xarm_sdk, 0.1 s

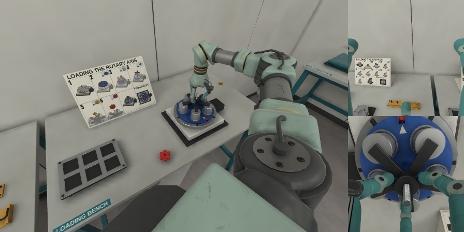R 430 -589 165, -1 1 -100, 76 65 0, 42, tips 0 -29 147, 26 15 147, -24 14 146. L 441 368 635, 99 -10 -7, -6 -90 43, 142, tips 0 82 147, 71 -41 147, -71 -41 147. Base. Head -46 46. Camera 80 -59 674, 48 -50 -72, -72 -70 0
right.set_servo_cartesian([430.4, -589.0, 164.7, -179.9, -0.5, 130.5])
right.set_gripper_position(251)
right.move_thumb(0.0, -28.9, 146.9)
right.move_index(26.3, 14.5, 147.2)
right.move_middle(-24.4, 14.0, 146.5)
left.set_servo_cartesian([440.9, 367.8, 634.5, 99.6, -64.5, 75.6])
left.set_gripper_position(850)
left.move_thumb(0.0, 82.0, 146.6)
left.move_index(71.1, -41.0, 146.5)
left.move_middle(-71.1, -41.0, 146.5)
base.move(0.0, 0.0, 0.0)
head.move(-45.8, 45.8)

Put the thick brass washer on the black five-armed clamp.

right.set_servo_cartesian([418.2, -585.8, 206.0, -180.1, 2.9, 131.0])
right.set_gripper_position(283)
right.move_thumb(0.0, -31.6, 146.9)
right.move_index(28.4, 16.1, 147.1)
right.move_middle(-27.1, 15.6, 146.4)
left.set_servo_cartesian([441.0, 367.7, 634.6, 99.4, -64.4, 75.8])
base.move(0.2, 0.2, 0.0)
head.move(-45.7, 45.8)
